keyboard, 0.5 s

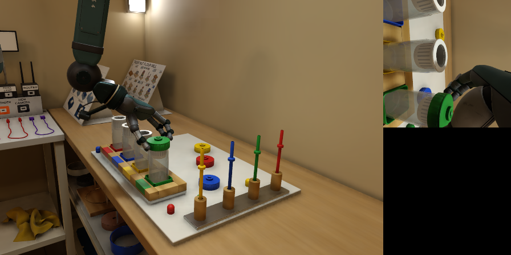R -84 264 723, 53 77 -36, 56 0 83, 65, tips 15 7 124, 21 87 125, 4 87 126. Base. Camera 418, 1 30 96, 100 -2 0

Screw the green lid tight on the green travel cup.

> x13 thumb 0 8 0 index 0 -7 0 middle 0 -7 0
